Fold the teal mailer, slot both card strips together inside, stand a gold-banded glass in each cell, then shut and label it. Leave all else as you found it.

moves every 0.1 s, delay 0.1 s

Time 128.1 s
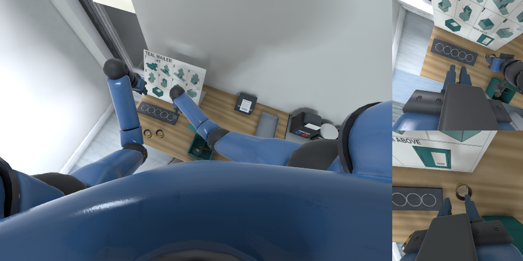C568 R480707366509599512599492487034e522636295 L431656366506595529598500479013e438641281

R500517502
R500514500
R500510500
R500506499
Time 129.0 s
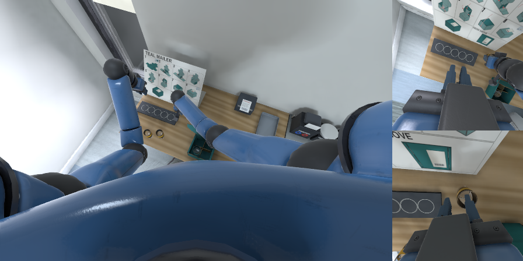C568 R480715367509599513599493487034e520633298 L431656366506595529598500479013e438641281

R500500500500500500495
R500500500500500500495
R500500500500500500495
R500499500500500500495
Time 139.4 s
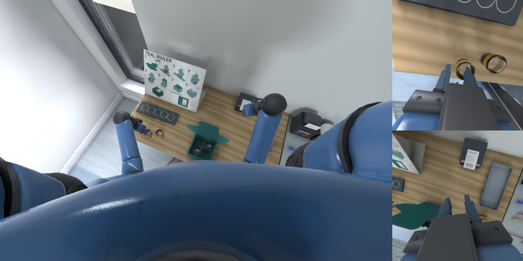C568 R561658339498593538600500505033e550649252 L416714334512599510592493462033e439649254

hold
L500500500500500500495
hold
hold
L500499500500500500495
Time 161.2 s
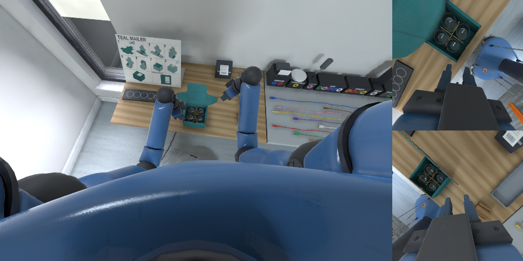C568 R535665368474593525567499574030e551646280 L478680349519597513528508404029e449647264

R479507518500474502500 L494482542502505497500
R482507514499474504500 L495481541501506497500
R486506509498475505500 L497480540500508496500
R489506506498476505500 L499481538498511494500
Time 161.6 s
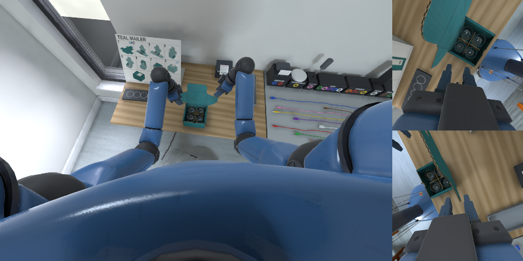C568 R526668375462592510533503594030e550642293 L475672367525596512519508402029e450640282

R492504504499481503500 L500486531496513494500
R496502502499488502500 L500492523495513494500
R498501500499494501500 L501499515495513494500
L501504509495513495500
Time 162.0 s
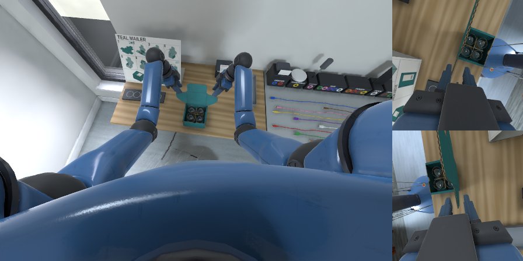C568 R523670377457590498508506599030e550638300 L475667380536593500500500400029e449628300

L501507505496511495500
L500507503497509496500
L500505501498505498500
hold
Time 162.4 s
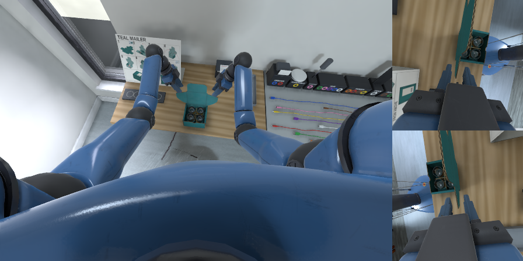C568 R523670377457590498507506600030e550638301 L475670382541590488484494401029e447620309

hold
hold
hold
hold
R497506500500500500496 L502506500500501500496
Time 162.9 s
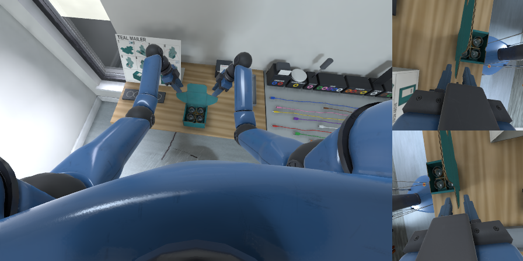C568 R523670377457590498508506600030e550638301 L476670382541590488484494401029e447619310

R494513500 L505513499499502500500
R492515499499499500500 L507515499499502500500
R492514499 L506513499499502500500
R495510500 L504510499
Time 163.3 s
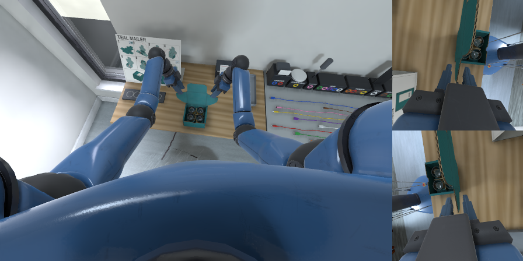C568 R521675377457590497507507600026e549638300 L478675382541590486482493402029e448618311

R497506499 L502507499500501500500
R498503499 L501503499
hold
hold
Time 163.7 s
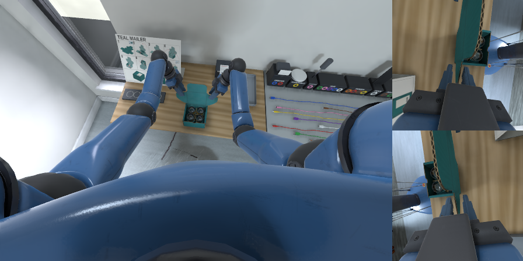C568 R519678377457590496507507600026e548638300 L479678382541590485480492402025e449617311

R500499500500500501494 L500500500500500500494
hold
R501500500500500500500 L500499500
hold
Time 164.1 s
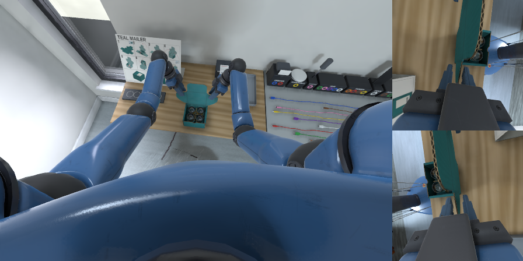C568 R519678377457590496507507600026e549638300 L479678382541590485480492402020e449617312

R500499500500500500494 L500500500500500500494
hold
R500500500500500500494 L500499500500500500495
hold
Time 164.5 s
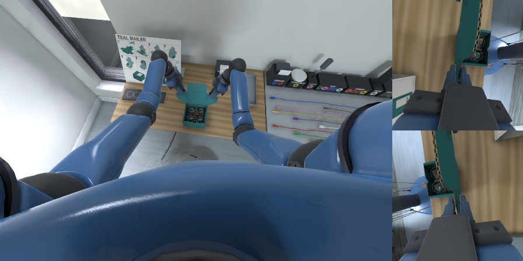C568 R519678377457590496507507600010e549638300 L479678382541590484480492402007e449617312

R500500500500500500497 L500500500500500500497
L500500499
R500499499500500500497 L500500499500500500497
hold
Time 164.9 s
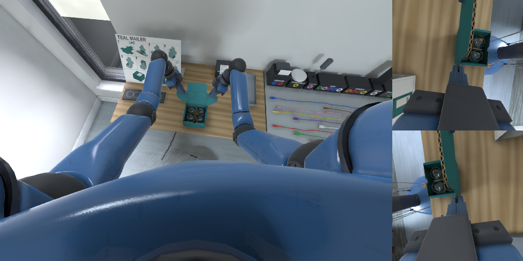C568 R519678377457590496507507600002e549638300 L479678382541590485480492402002e449617312

R500499499500501500500 L500500499500499500500
R499499497501507499500 L500500498501493501504
R499499495502514499500 L499500495503486501500
R499499494503517499504 L499500493503482501500
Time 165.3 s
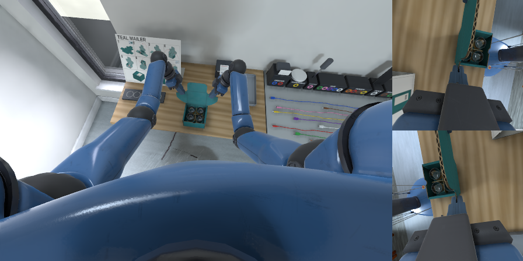C568 R519678376457590501515506599002e548639298 L479678381541590489487494401001e449619309

R498499493503518499500 L500500493503482501500
R498499494502518499500 L500500493502482500500
R498499495502517499500 L501500494502482500500
R498500495502517500500 L501500494502482500500
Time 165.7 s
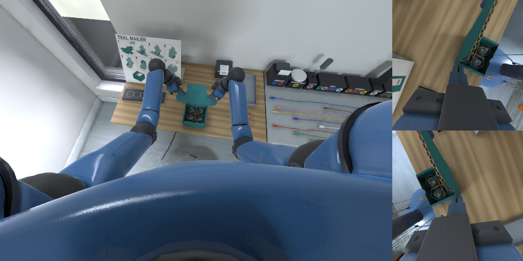C568 R518678374461591516541502591002e548644288 L478678379542591505515498401002e448630298

R498500495502518500500 L501500494502482500500
R498499495502518500500 L501500494502482500500
R498499495503517500500 L502500494503483500500
R497500495503517500500 L501500494503483499500
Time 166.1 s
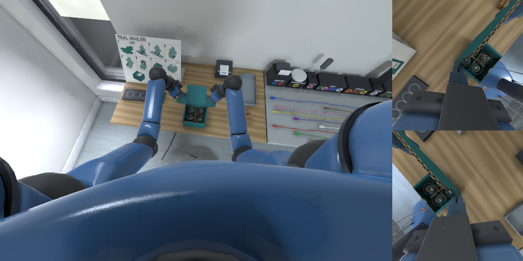C568 R518678371467590529564498577002e548647279 L479678376539590520542502409002e448637287

R497500495502518500500 L502501494502482499500
R497500495502518501500 L502501495502482499500
R497500496503517501500 L502500495502483499500
R497500496503517501500 L502501495502483498500
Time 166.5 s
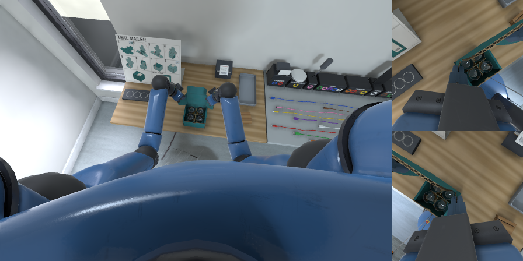C568 R516678369476588541582496557002e548648271 L480678374533588533565504424002e449642278

R496500496503517501500 L503501495502482498500
R496500496502517502500 L502501496502482498500
R496500496502517502500 L503501496502483498500
R496500497503517502500 L503501496502483498500
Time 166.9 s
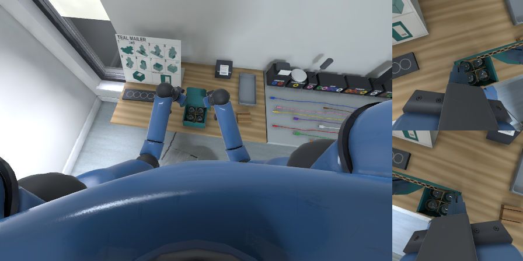C568 R515679368487586549594495533002e548649266 L481679372525586544583505445002e450645270

R496500497503517502500 L503501496502482497500
R496500497503517502500 L503501496502483497500
R496501497503517503500 L503501496502483497500
R496501497503517503500 L503501497502483497500
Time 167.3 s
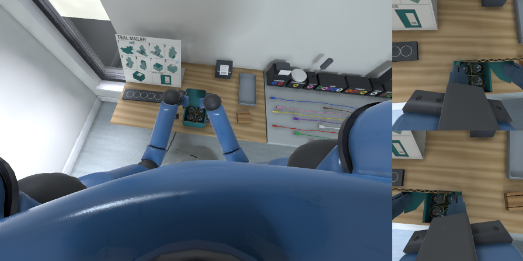C568 R513679367499583555600497506002e547649264 L482679371515584553595503469002e451646265

R496501497503516503500 L503501496503484497500
R497502494507510501500 L501503494507489497500
R498504491511504500500 L500505491511495497500
R498506488514501499500 L499507488515499497500
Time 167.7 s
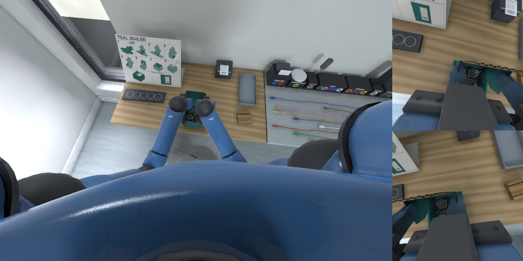C568 R512680364508578562599500487002e547649262 L483680368507578562599500489002e451647260

R499508487516501498500 L498508487516500498500
R499509487517500498500 L498509487517500498500
R499510489517500498500 L498510489517500498500
R499510490517500498500 L498510490517499498500
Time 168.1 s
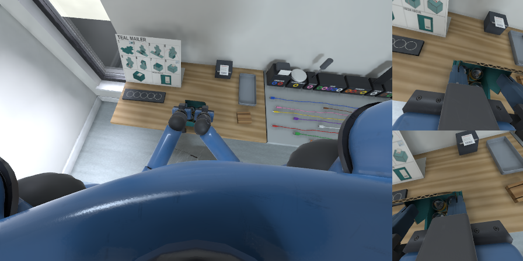C568 R511684360511559580599501486002e555649252 L482684363509559580599499489002e445650245

R499511490517500498500 L498511491517499498500
R500510491515500498500 L498510492515500498500
R500509493512500499500 L498508494512500498500
R500509494511501499500 L499508495511499498500
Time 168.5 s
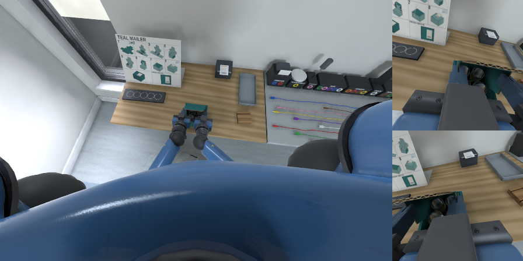C568 R511688356512537592599501487002e560649247 L481688359510537592599499489002e441649235

R501509495510501499500 L499508496510499499500
R501508496509500499500 L499507496509500499500
R500507496509500500500 L499507497509499499500
R500508496510501500500 L499508497509499499500
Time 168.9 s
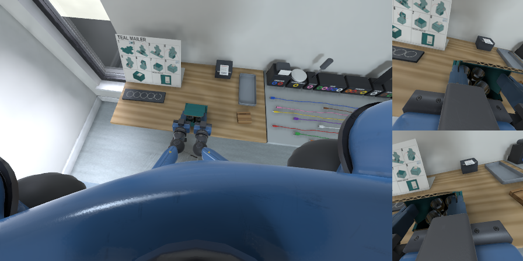C568 R510692354512522597599501488002e560649248 L481692357511522597599499489002e440649234

R501509497511501499500 L499509498510500498500
R501510497512501498500 L499510498511500498500
R501508497509501499512 L500508498509500498512
R500504498504500500500
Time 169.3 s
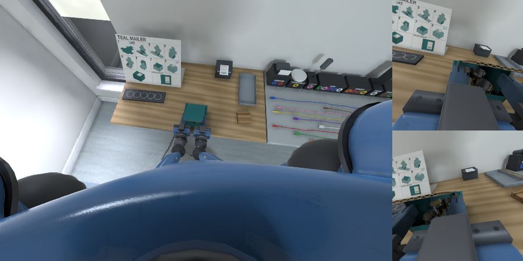C568 R510695352513505599599501487002e556649252 L481696356511505599599499489002e442649238

L500500500500500500500
hold
hold
hold
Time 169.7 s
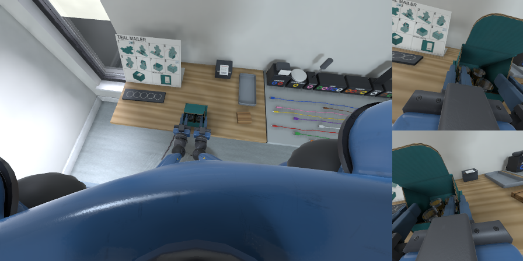C568 R510696352513503599599502487014e555649253 L481696356511503599599498489014e442650239

hold
hold
R499496485497500501500 L499496485497500500500
R498492471494501503500 L497493471495500501500
R503493475492506511500 L498494477
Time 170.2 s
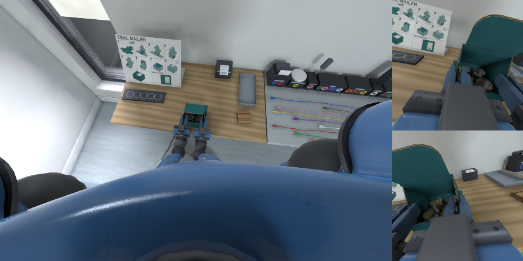C568 R510696349513505599599502487014e557649251 L481695353511506599599498489014e441649235

R509497485490511519500 L499497492499500500500
R514501489489513523500
R517504488489513524540
R519503487489514524540
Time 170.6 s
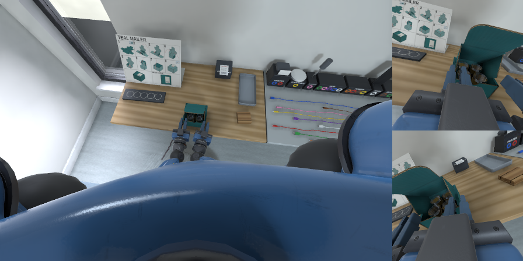C568 R514694341522524594593523472014e564648249 L480694348511509599599498489014e437649231

R520502485490514524540
R520501486490514524540
R520500489490514523540
R519499494490513523540
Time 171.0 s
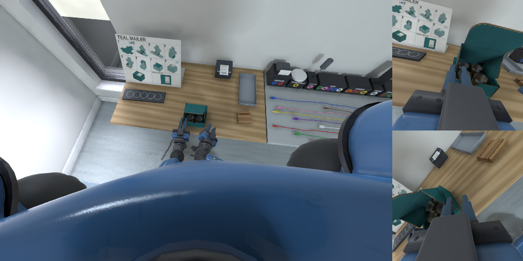C568 R522695335527549583571548448031e571646243 L480694347511509599599498489014e437649231

R517498499490513524540 L500499500500500500495
R515496504490513524531 L500496496500496501500
R513494508490513523500 L499491491499492502500
R510493511490512522500 L500483488496489502500
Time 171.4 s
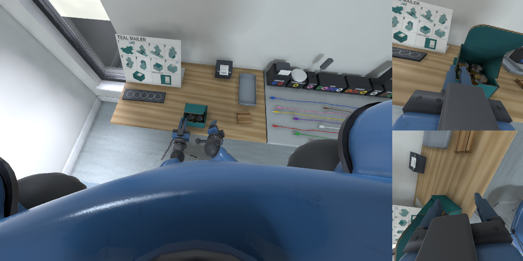C568 R530694334521570568538558428087e570645234 L480693347509509599600499491013e436649230

R507493514491511521500 L501476488494486502497
R504492519491511521500 L502473487489486502500
R502491524490512522500 L502472485482487501500
R498490528488512524500 L505475486477491499500
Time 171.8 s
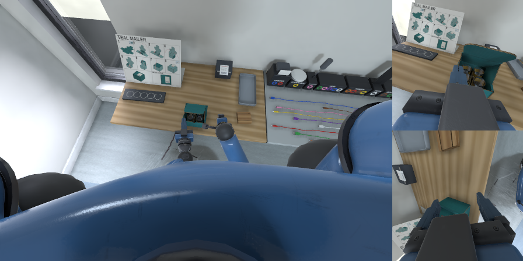C568 R534691341506584554505554416089e559647235 L481683341489519598599502511000e433648231

R495490531488512524500 L509479489474497498500
R492490534488512524500 L514480494475502497500
R488491534488511524500 L518480499477506497500
R485493533488510524500 L523481504477511497500
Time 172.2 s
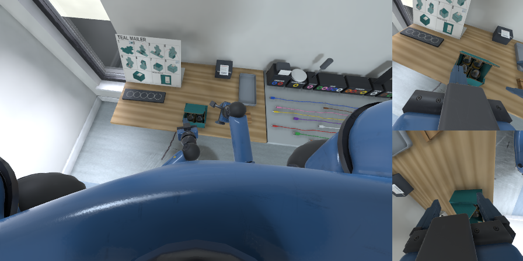C568 R532687354482590539472533410089e551650254 L485673336485553583599505515000e435649233

R483496531487510524500 L529479508477515497500
R480498528486510524500 L528481509481515497500
R478500525486510524500 L521485508487512498500
R476503521486509523500 L512492505493507499500
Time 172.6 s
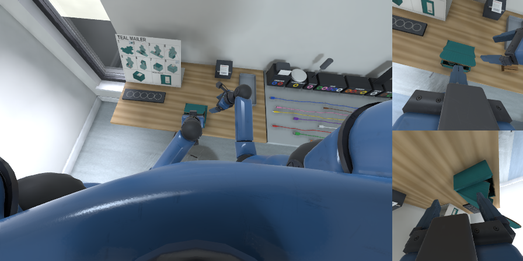C568 R524685368454585525451499413089e551648274 L496665338502578563600502494000e447649245

R475506516485509523500 L504497501
R474508512485509523500
R474510508484509523500
R475512506483509522500
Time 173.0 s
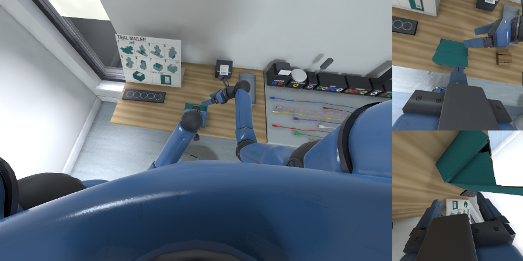C568 R513687376429568515447461425089e552644287 L499663340507582557599500488000e450649249

R475514504483509522500
R479513502486507518500
R486509500490505512500
R492505499495503507500
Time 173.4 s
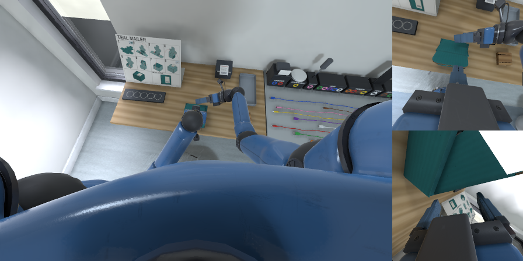C568 R502693378412546511456428446089e552640296 L499663340507582557599500488000e450649249

hold
R499500499
hold
R500500500
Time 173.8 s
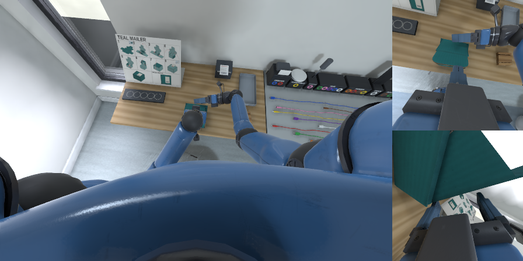C568 R500694378409540511460423450089e552640298 L499663340507582557599500488000e450649250

hold
hold
L499500500
hold
L500500500
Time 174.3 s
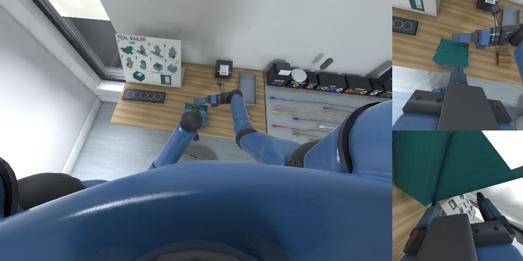C568 R500694378409541511460423450089e552640297 L499663340507582557599500488000e450649249

hold
hold
R501502497499501500500 L501508506499500500500
R501504494 L501516511
R501504494 L501515508501500500500
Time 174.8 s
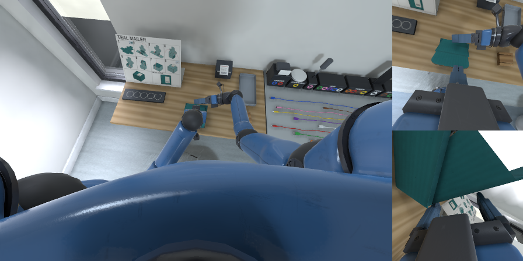C568 R500695377409541511459423451089e552640297 L499666342507582557599500488000e450649250

R501503494500500500497 L500512501504501499500
R500502495 L499513493507501499500
R499501497501499500500 L498516488508500499500
R499502498502499500500 L498519488508500499500
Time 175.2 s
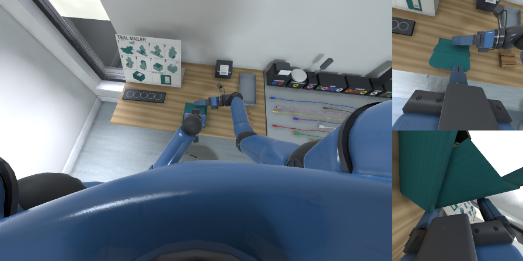C568 R501696375410541512459424450087e552641295 L499672341508578562599500487000e447649246

R499501498502499500500 L499521491506500499500
R498501498501499500500 L499523494504500499500
R498501498501499500500 L500525498503500499500
R498501498501499500500 L500525502
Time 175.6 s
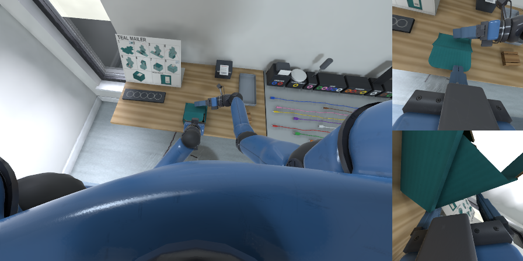C568 R501696375410541512459426447087e552641295 L498680337509572568599500487000e441649239

R498501498501499500500 L501524505502500500500
R498501498501499500500 L501522509
R498501497502499500500 L502520512500500500500
R498501498502499500500 L502516515497500500500
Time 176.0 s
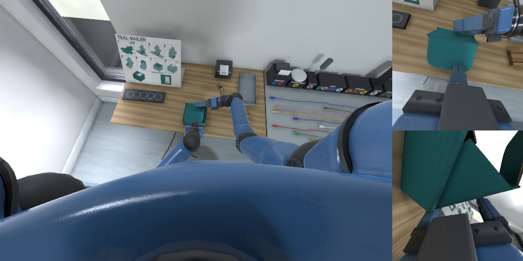C568 R500696375410541512460428444086e552641294 L499691339509571570599500487000e440649238

R498501498502498500500 L502513516495500500500
R498502498503498500500 L502510513496500500500
R498502498503498500500 L501509508
R498502498502499500500 L501508506
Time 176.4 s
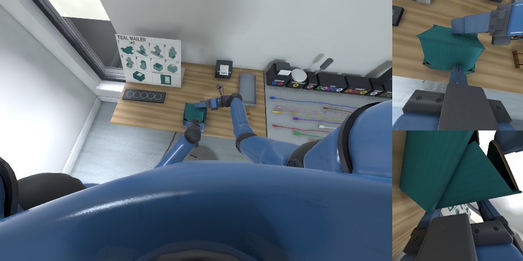C568 R500697374409540512461430440086e552642294 L499697345509575566599500488000e445650243

R499501498502499499497 L501507505
R499502498504498499500 L500505503
R498502497506497499500 L500502500
R498502498506497499500 L499499492
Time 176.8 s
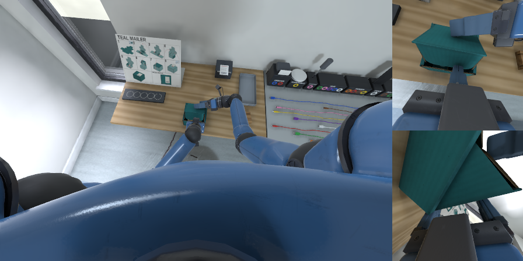C568 R499697374409540512462434435083e552642293 L500699346509575566599500487000e446650245

R499502498505498499500 L496497482
R498502497507497499500 L491492476
R498503496509496498500 L488488474
R498502497506497499500 L491491484
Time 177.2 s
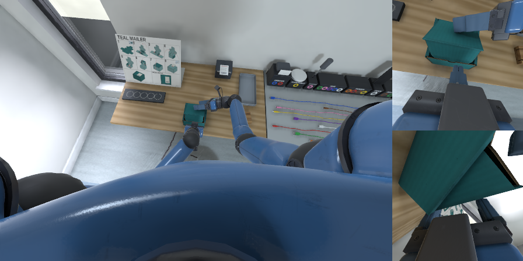C568 R499698373409540512464441428083e551642293 L497697338509575566599500487000e442650239

R499502498502499499497 L497497495
hold
hold
R500501500
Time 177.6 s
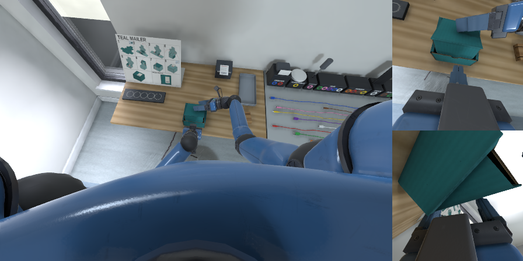C568 R498698372409540512465444425080e551642292 L496695336509575566599500487000e439649236

R500500500
hold
hold
hold
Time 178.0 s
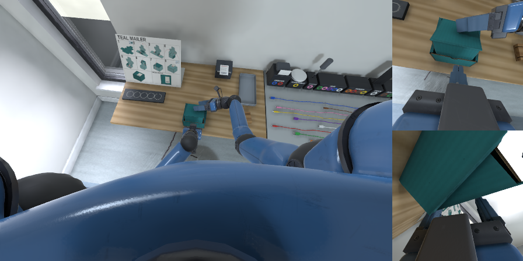C568 R499698372409541512465444425080e551642292 L496695336509575566599500487000e439649236

R499501499506497499500 L490495513506504510526
R498503498511495499496 L479491525512508521500
R497505497512494498500 L476489530514509524500
R497505497513494498494 L476488532515509524500
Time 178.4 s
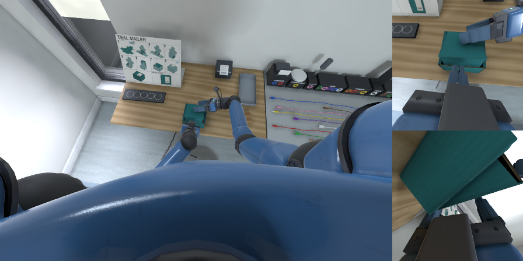C568 R498699372409540512468452418080e551642292 L490693343500568574596521481011e440649237

R497504497513494498500 L476487534515509524500
R497504497513494498497 L477487535514509524500
R497505498513494498500 L478488537512509524500
R498505499512495498500 L479489539510509525500
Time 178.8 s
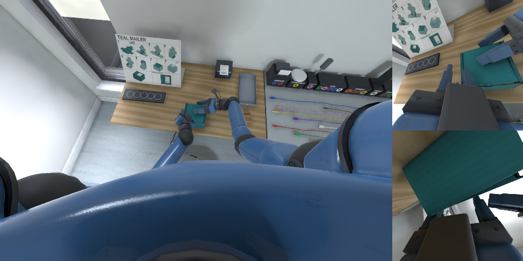C568 R497701371409540511475470408071e551642292 L479688358490548587578559477026e442650239

R499503500508497498500 L481491540507509527500
R499499500502499499500 L483491541506508528500
R496489504497501500500 L484492542505508527500
R494479509496502500494 L486494543505508527500
